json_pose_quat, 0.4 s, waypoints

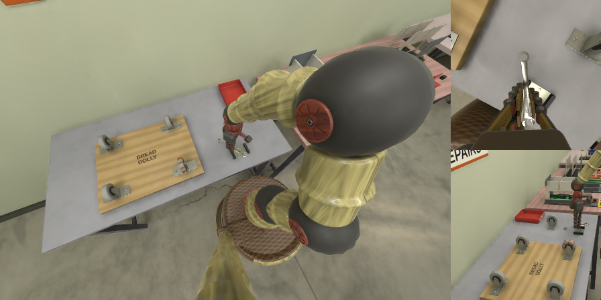R 369 34 79, 1 -1 -100, 65 -76 2, 13. Camera 33 174 805, 41 -13 -91, -29 -96 0
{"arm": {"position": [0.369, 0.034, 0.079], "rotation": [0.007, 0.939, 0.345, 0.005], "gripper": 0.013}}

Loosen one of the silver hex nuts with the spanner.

{"arm": {"position": [0.377, 0.073, 0.087], "rotation": [0.008, 0.999, -0.031, 0.009], "gripper": 0.000}}
